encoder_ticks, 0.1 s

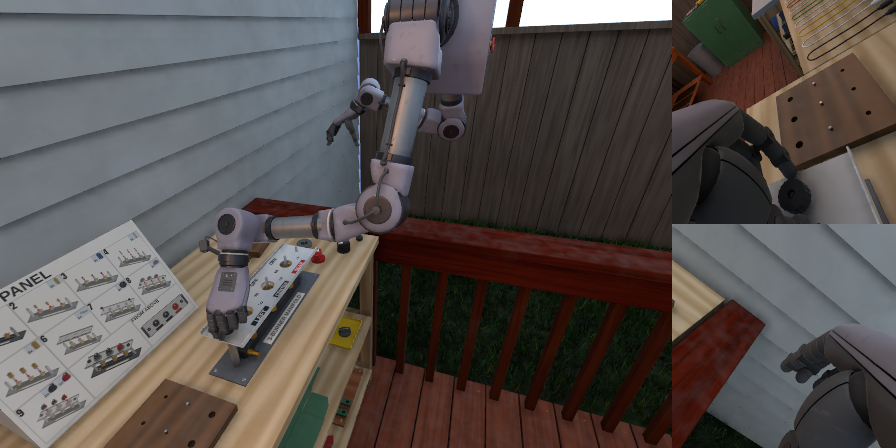R joints -13 21 129 14 -78 13, 399 -330 286, 0 0 -100, 100 0 0, 96, tips 15 -12 123, 26 105 124, 5 106 125, -16 106 122, -40 102 103. L joints -1 21 80 -15 -87 105, 355 527 128, 1 -1 -100, 24 -97 1, 18, tips 15 -24 124, 22 -69 126, 5 -43 74, -11 -40 66, -27 -38 60. Torso joints 692. Base. Camera -85 947 686, 33 -80 -49, -93 -36 -4
1898,2285,3520,2203,1163,2198,96,15,-12,123,26,105,124,5,106,125,-16,106,122,-40,102,103,2034,2283,2959,1879,1054,3238,18,15,-24,124,22,-69,126,5,-43,74,-11,-40,66,-27,-38,60,692,0,0,2048

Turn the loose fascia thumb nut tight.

1899,2286,3519,2204,1162,2199,96,15,-12,123,26,105,124,5,106,125,-16,106,122,-40,102,103,2163,2272,2820,1943,886,3493,18,14,-24,124,22,-69,126,5,-43,74,-12,-40,66,-27,-38,59,692,0,0,2048
